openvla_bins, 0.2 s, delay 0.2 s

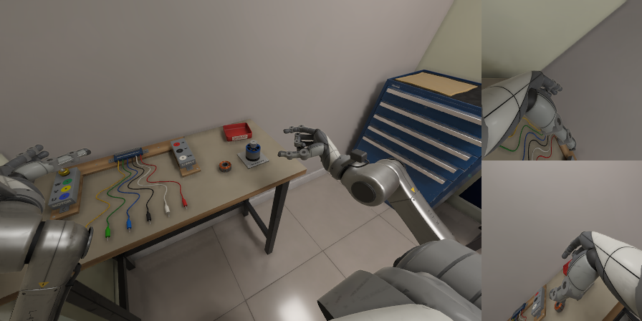R 128 -56 550, -94 -9 34, 29 -75 60, 49, tips 11 5 134, 16 92 133, 7 47 80, -11 43 72. L -409 -21 435, 15 -58 80, 98 -2 -20, 104, tips 9 10 133, 25 -112 135, 7 -113 135, -11 -113 131. Base. Head -27 41. Camera 510, 0 -75 -66

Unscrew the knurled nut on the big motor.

122 122 136 108 148 128 68 128 133 125 128 127 128 128 128 128 128 128 128 128 128 128 128 128 128 255 128 128 128 128 128 128 128 128 128 128 128 128 128 128 128 128 128
